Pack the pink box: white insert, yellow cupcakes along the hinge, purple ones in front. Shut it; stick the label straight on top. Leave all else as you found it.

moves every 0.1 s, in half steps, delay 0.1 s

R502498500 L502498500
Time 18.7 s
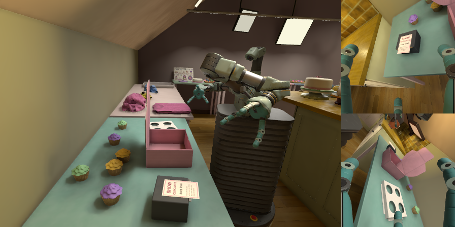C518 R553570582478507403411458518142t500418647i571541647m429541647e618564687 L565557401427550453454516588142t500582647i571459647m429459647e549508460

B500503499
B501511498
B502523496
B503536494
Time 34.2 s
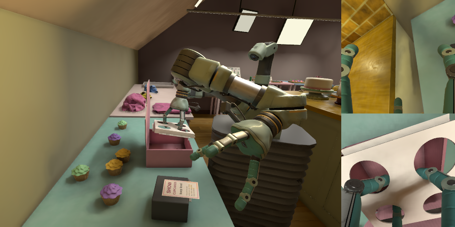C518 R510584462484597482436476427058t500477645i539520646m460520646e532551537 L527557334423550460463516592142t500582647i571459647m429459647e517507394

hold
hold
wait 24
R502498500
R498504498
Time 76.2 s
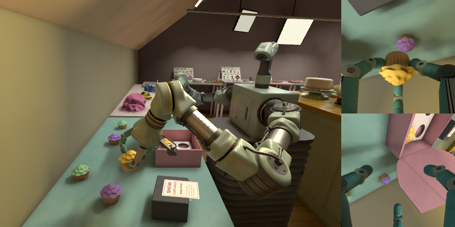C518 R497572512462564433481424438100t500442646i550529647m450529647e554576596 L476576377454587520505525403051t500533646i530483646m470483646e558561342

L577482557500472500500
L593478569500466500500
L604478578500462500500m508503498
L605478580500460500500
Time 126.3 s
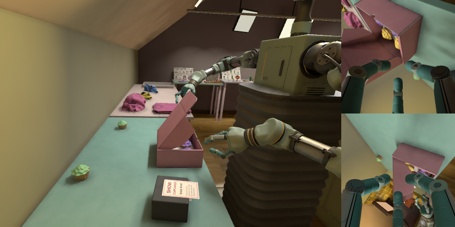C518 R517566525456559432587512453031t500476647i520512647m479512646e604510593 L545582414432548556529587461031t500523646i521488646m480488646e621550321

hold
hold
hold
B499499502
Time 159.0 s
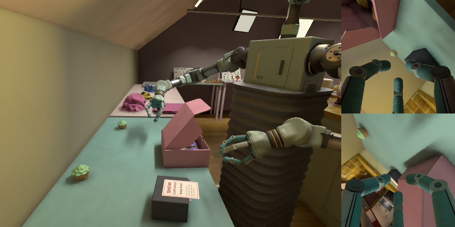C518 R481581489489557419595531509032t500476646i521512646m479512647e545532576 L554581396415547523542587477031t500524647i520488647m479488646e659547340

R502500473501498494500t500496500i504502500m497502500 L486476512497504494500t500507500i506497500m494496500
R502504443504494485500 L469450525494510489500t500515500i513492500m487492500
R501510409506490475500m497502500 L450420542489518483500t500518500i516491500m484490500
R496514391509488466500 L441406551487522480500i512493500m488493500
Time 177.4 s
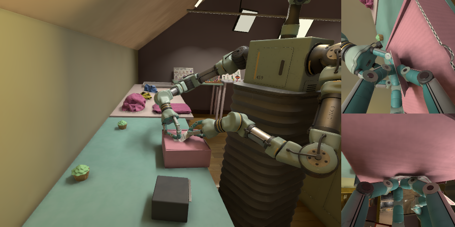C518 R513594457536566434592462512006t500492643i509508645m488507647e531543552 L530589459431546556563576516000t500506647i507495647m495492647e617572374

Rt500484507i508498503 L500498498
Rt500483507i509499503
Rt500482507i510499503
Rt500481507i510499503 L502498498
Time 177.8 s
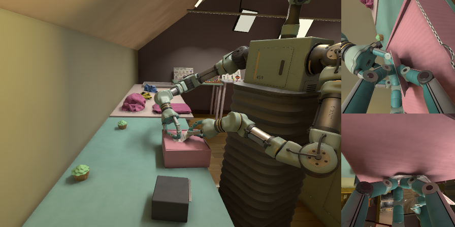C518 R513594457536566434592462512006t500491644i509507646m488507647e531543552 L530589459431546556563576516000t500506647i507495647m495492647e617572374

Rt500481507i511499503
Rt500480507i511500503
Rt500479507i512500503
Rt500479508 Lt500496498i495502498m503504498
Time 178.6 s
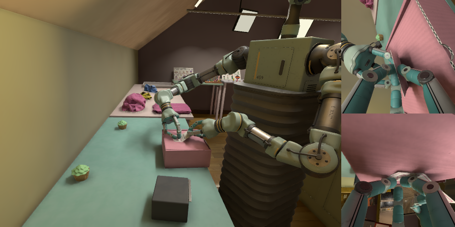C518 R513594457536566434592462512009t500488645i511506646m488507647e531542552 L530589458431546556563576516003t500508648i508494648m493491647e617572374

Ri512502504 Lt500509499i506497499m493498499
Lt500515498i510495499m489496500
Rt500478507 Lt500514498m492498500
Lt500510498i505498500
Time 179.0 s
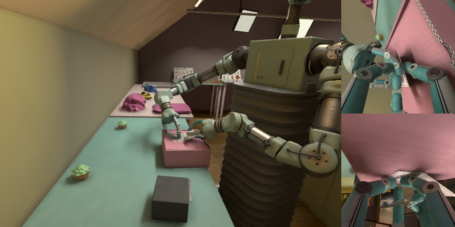C518 R513594457536566434592462513010t500488646i512506646m488507647e531542552 L530589458431546555563576516025t500523646i516490647m484489646e617572374

Lm498501500
Lt500501499
Lt500499500
Lt500498500
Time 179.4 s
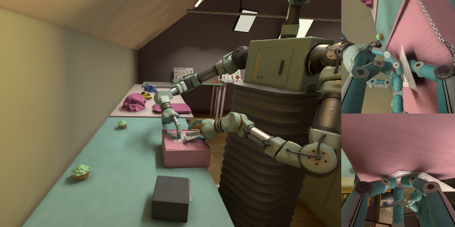C518 R513593457536566434592462513010t500488646i512507646m488507647e531542552 L530589458430546555563576516029t500526645i518489647m482490646e617572374

Rt500478506i512502504 Lt500497501
Lt500497501
Rt500478506 Lt500497501
L502498500
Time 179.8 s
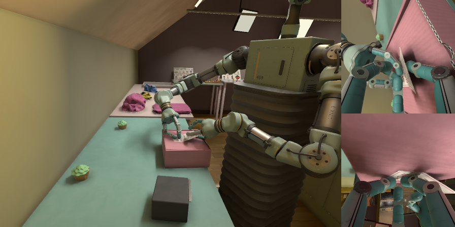C518 R513593457536566434592462513011t500487645i512506646m488507647e531542552 L530589458431546556563576516026t500522646i518489647m482490646e617572374

Lt500499500
hold
Ri511503504 L506496499
Rt500480507 L514496500
L527492502500502500500t500499500
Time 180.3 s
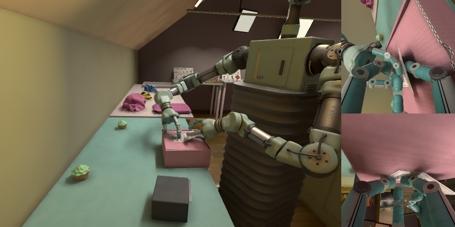C518 R513593457536566434592462513011t500487645i512506646m488507647e531542552 L530589458431546556563576516026t500522647i518489647m482490646e618572374

L539490504
L553486506
L566482509
Rt500479507i508495502 L564464497
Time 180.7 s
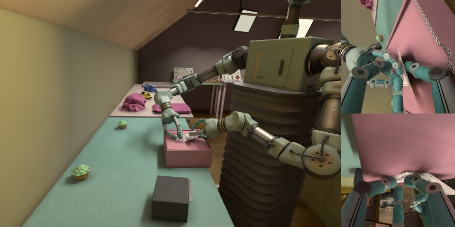C518 R513593456537566434591462513015t500488645i514514648m488507647e531542552 L536588459431546556563576515025t500521647i518489647m482490646e623574373

Ri507494501 L542446472
R500502502t500481506i507493501 L521428452t500501500
R498482502t500482506i507493501 L510418446
R515474504t500483505i506493500 L506416443
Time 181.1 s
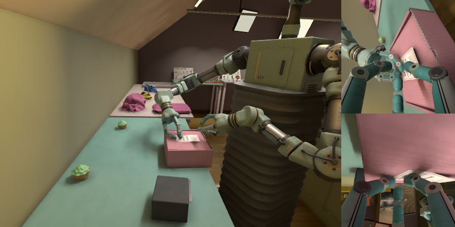C518 R513593457536566434592462512016t500483647i516509648m488507647e531542552 L544578454431546556563576516025t500521647i518489647m482490646e624570366

R539478506t500489503i503496500 L508414444e478438434
R558488508t500498501i495501499 L508434458
R560498507t500509498i492503498 L509462478500500500500
R541514504t500514496
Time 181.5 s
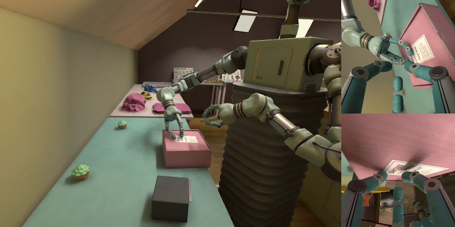C518 R519590458536567435592462512025t500471652i518505648m488507647e533541557 L544565445431546556563576516026t500521647i518489647m482490646e621561357

R523530503t500513496 L504496499
R506532501t500508497
R502522500
R504500499
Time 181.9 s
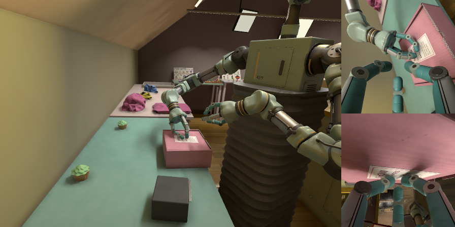C518 R522594458536567434592463512010t500489645i512508647m488507647e535543557 L545564445431546556564576516026t500521647i518489647m482490646e621561357

R506476501
R521466503t500495502
R539468504
R553486506t500499500
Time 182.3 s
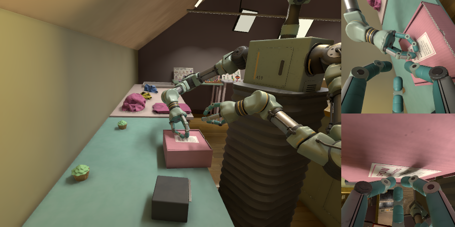C518 R524591458536567435592462512012t500486647i512507646m488507647e535541559 L544564445431546556564576516026t500521647i518489647m482490646e621561357

R553500504t500501500
R537516503
R520530501
R506532499
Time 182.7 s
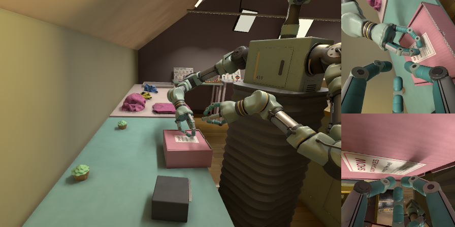C518 R531591459536567435592463512012t500486647i512507646m488507647e537541562 L545564445431546556563576516026t500521647i518489647m482490646e621561357

R502522500
R502502502
R506486501t500496502
R503458506
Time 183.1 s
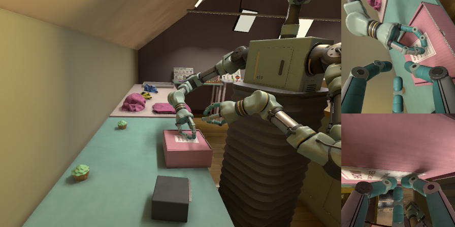C518 R532594459536567434592463512010t500489645i512507646m488507647e538542562 L545564445431546556564576516026t500521647i518489647m482490646e621561357

R497428510t500497501
R489402522
R486390530t500501500
R481384539
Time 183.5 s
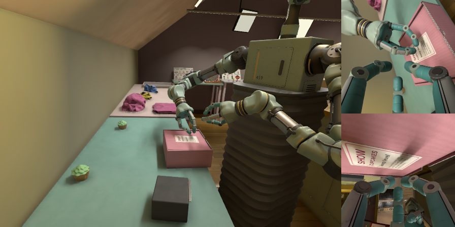C518 R531582462536567435592463512012t500485647i512507646m488507647e536535566 L545564445431546556564576516026t500521647i518489647m482490646e621561357

R482384541
R483398537
R488418528
R492448517
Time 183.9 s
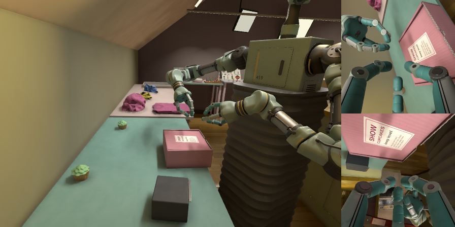C518 R527563469535567435592463512011t500486647i512507646m488507647e536524571 L545564445431546556564576516026t500521647i518489647m482490646e621561357

hold
hold
hold
hold
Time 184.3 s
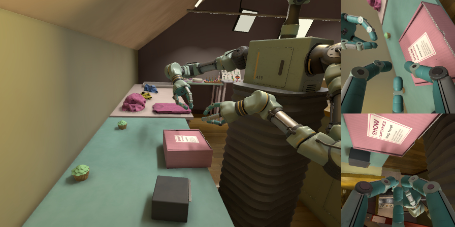C518 R526558470536567435592462512011t500486647i512507646m488507647e536523572 L545564445431546556564576516026t500521647i518489647m482490646e621561357

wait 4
L517518508505498493500t500506500i505497500m495497501
L535542517512496486500t500514500i513493500m487493501
L557570528519496477500t500515500i514492500m486492500
L569584528522496471500
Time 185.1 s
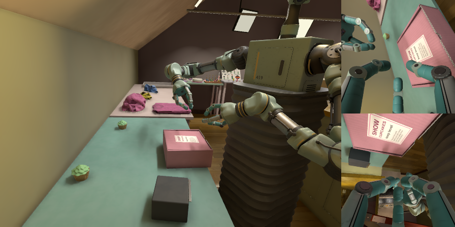C518 R526558470536567435592462512011t500486647i512507646m488507647e536523572 L548569447433547557567571520044t500531647i525485647m475485647e627565359

L578588519519498463500
R504496497 L580584508516500459500
L567576514510500458500
L549574531508498458500
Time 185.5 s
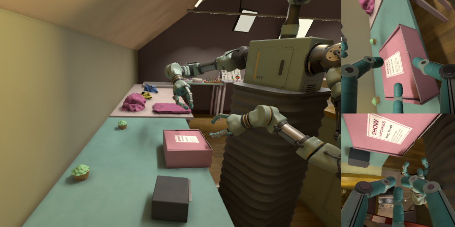C518 R526558470536567435592462512011t500486647i512507646m488507647e535523572 L561585450444554562581552528059t500538647i533481647m467481646e638569360

R502498500 L517574558502492461500
L493576578499488468500
L476572572499488478500
L473564548498490486500
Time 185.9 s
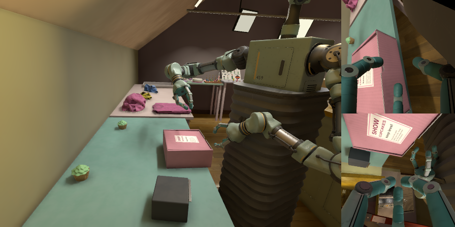C518 R526558470536567435592462512011t500486647i512507646m488507647e535523572 L564599461454565561589532533059t500538647i533481647m467481646e633577373

L470548518
L472530502
L469518494
L467512495
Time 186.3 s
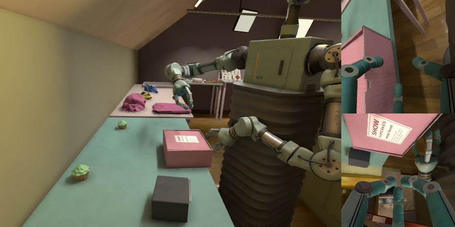C518 R526558470536567435592462512011t500486647i512507646m488507647e535523572 L559608465455567559589528536059t500538647i533481647m467481646e630578377

L465506495500500500500
L465502495
L465498495
L463498493
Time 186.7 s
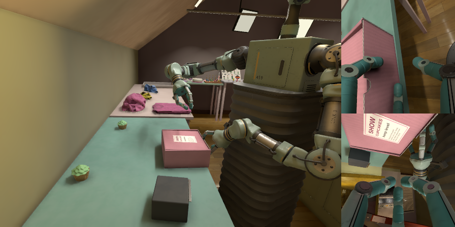C518 R526558470536567435592462512011t500486647i512507646m488507647e535523572 L552609464455567559589528536059t500538647i533481647m467481646e625577378

L465496493
L463496493
L465496495
L465496495e465484499
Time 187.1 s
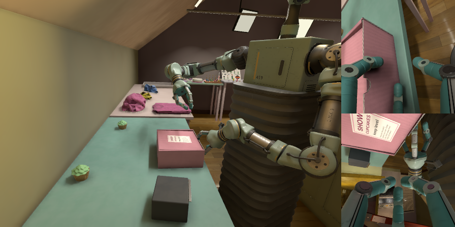C518 R526558470536567435592462512011t500486647i512507646m488507647e535523572 L545609463455567559589528536059t500538647i533481647m467481646e620575378

L477498495
hold
hold
hold
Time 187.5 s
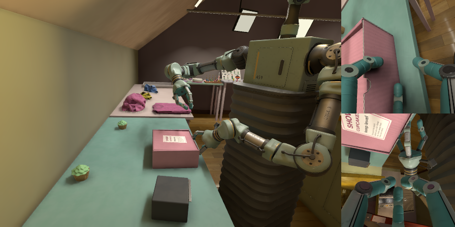C518 R526558470536567435592462512011t500486647i512507646m488507647e535523572 L541609462455567559589528536059t500538647i533481647m467481646e617573378

R503498518t500492500i507504500m493504500 L512490498
R498498541t500484500i514508500m486508500 L520482497
R495496574t500478500i520511500m480512500 L531464491
R492496594 L538448484
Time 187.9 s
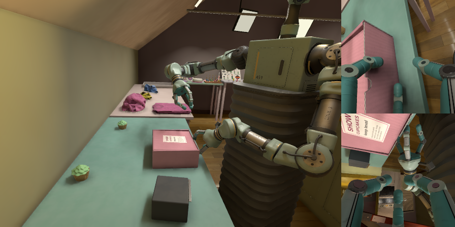C518 R525558476536567435592462512040t500471647i524514647m476514647e539519576 L544607462455567559589528536059t500538647i533481647m467481646e618573376

R494498608i509505500 L536424468
R493498606 L526408458
R493496590 L518398447
R494496568 L516394445
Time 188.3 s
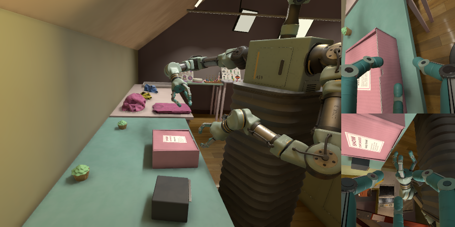C518 R524558495536567435592463512059t500463647i533519647m467519647e548508586 L549592456455567559589528536059t500538647i533481647m467481646e618568368

R498498539 L518392443
L518396447
L516412455
L513432468
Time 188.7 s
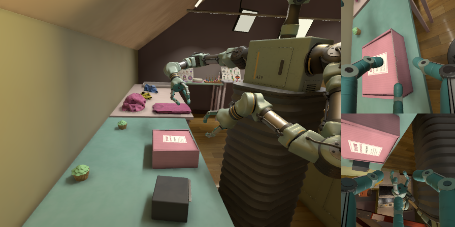C518 R523558500536567435592462512060t500463647i533519647m467519647e550504588 L551576447455567559589528536059t500538647i533481647m467481646e616560359

L509460480
hold
L502494498
hold
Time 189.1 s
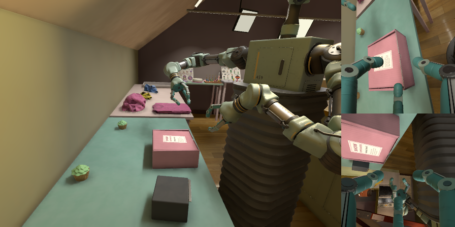C518 R523558500536567435592462512060t500463647i533519647m467519647e550504588 L552569444455567559589528536059t500538647i533481647m467481646e614553353

hold
hold
hold
hold
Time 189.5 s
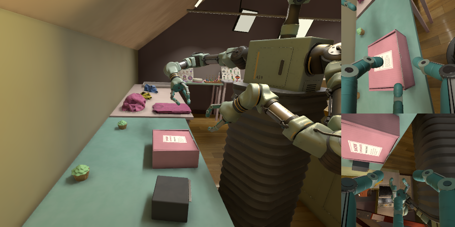C518 R523558500536567435592462512060t500463647i533519647m467519647e550504588 L552569444455567559589528536059t500538647i533481647m467481646e614553353

hold
hold
hold
hold
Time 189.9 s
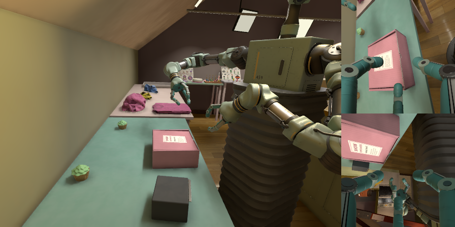C518 R523558500536567435592462512060t500463647i533519647m467519647e550504588 L552569444455567559589528536059t500538647i533481647m467481646e614553353

done
